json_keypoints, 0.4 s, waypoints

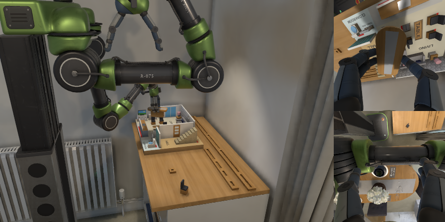R 243 -238 1540, 0 0 -100, 100 0 0, 126, tips 0 -75 146, 12 74 147, -12 74 147. L 442 454 1066, 16 -8 -98, 41 91 -1, 49, tips 0 33 145, 12 -33 147, -12 -33 147. Base. Camera 169 -982 1636, 21 90 -37, 97 -22 1
{"right": {"points": [243.2, -238.5, 1660.0, 169.9, -238.4, 1540.1, 316.0, -238.4, 1539.9], "thumb": [0.0, -74.8, 145.6], "index": [11.5, 73.6, 146.7], "middle": [-11.5, 73.6, 146.7]}, "left": {"points": [423.6, 463.5, 1184.2, 456.4, 485.0, 1065.6, 428.2, 422.1, 1066.4], "thumb": [0.0, 33.0, 145.1], "index": [11.5, -33.0, 146.6], "middle": [-11.5, -32.8, 146.6]}, "base": [0.0, 0.0, 0.000]}

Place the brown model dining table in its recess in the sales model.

{"right": {"points": [243.3, -237.7, 1660.0, 170.1, -237.8, 1540.2, 316.2, -237.8, 1539.9]}, "left": {"points": [450.3, 573.2, 1107.7, 472.4, 599.9, 989.6, 471.1, 545.2, 989.7], "thumb": [0.0, 20.2, 142.5], "index": [11.5, -21.4, 144.5], "middle": [-11.5, -21.3, 144.6]}, "base": [0.0, -0.1, 0.000]}
